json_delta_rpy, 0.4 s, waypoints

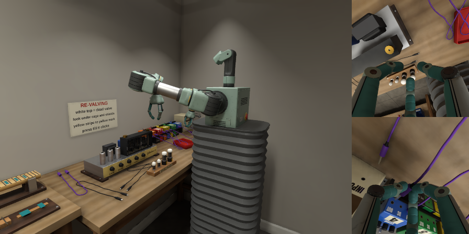R 546 -459 87, 24 3 -97, -13 99 0, 6, tips 0 -14 145, 8 7 143, -3 8 142. L 453 122 265, 0 0 -100, 4 -100 0, 31, tips 0 24 147, 20 -12 146, -20 -12 146. Base. Camera -315 1071 482, 54 -82 -17, -84 -55 1

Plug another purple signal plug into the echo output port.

{"right": {"position": {"x": 21.3, "y": 0.9, "z": -0.8}, "rotation": {"roll": -0.3, "pitch": 1.4, "yaw": 0.5}, "grip": 0.12, "thumb": {"thumb_x": 0.0, "thumb_y": 24.5, "thumb_z": -14.7}, "index": {"index_x": -24.1, "index_y": -16.1, "index_z": -20.2}, "middle": {"middle_x": 20.3, "middle_y": -17.9, "middle_z": -20.2}}, "left": {"position": {"x": 0.1, "y": 0.1, "z": -0.1}, "thumb": {"thumb_x": 0.0, "thumb_y": 0.2, "thumb_z": 0.2}, "index": {"index_x": 0.3, "index_y": -0.1, "index_z": 0.1}, "middle": {"middle_x": -0.3, "middle_y": -0.1, "middle_z": 0.1}}, "base": {"forward": -0.1, "left": 0.0, "turn_left": 0.0}}
